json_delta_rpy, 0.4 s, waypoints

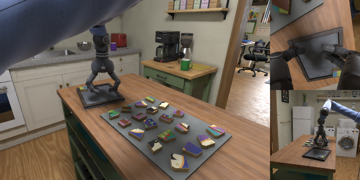R 641 113 60, -2 2 -100, -85 52 2, 46, tips 0 -35 159, 15 34 160, -15 34 161. Base. Camera 259 -584 403, 60 70 -39, 76 -65 0

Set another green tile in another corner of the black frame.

{"arm": {"position": {"x": 22.0, "y": -145.2, "z": -7.8}, "rotation": {"roll": -0.1, "pitch": 0.2, "yaw": -12.3}, "grip": 0.31, "thumb": {"thumb_x": 0.0, "thumb_y": -0.2, "thumb_z": 0.0}, "index": {"index_x": 0.0, "index_y": 0.1, "index_z": -0.1}, "middle": {"middle_x": 0.0, "middle_y": 0.1, "middle_z": -0.1}}, "base": {"forward": -0.1, "left": 0.0, "turn_left": 0.0}}
